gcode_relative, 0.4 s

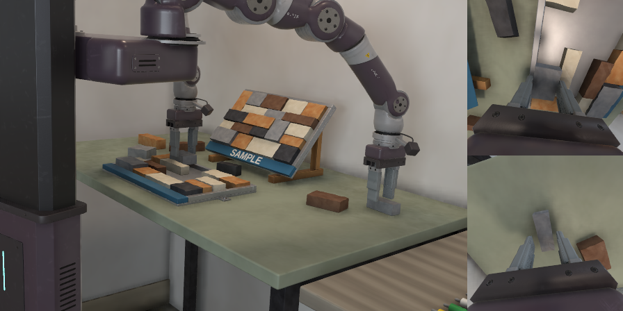R 493 -489 38, -1 0 -100, -94 33 1, 45. L 445 93 56, -1 0 -100, -96 27 1, 48. Base. Camera -817 -956 413, 80 55 -22, 58 -82 5

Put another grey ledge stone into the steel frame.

T1 G91 G1 X-0.4 Y-0.4 Z-8.1
T2 G91 G1 X-1.4 Y0.5 Z-2.7 A0.0 B0.0 C0.0 S35.1
